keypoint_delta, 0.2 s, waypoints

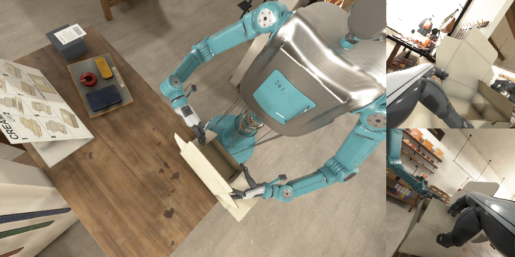R 141 720 240, 41 79 -47, 28 -59 -75, 57, tips 15 11 124, 21 82 126, 4 83 125. L 284 752 79, -72 17 68, 70 17 70, 96, tips 19 23 117, 21 -115 120, 4 -116 120. Base. Camera 822, 15 93 34, 99 -16 0

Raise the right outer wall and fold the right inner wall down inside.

R508506489480507500501502501t500500500i500503500m500500500 L500503500500498501500501500t500500501i500497497m497503501 B500500500
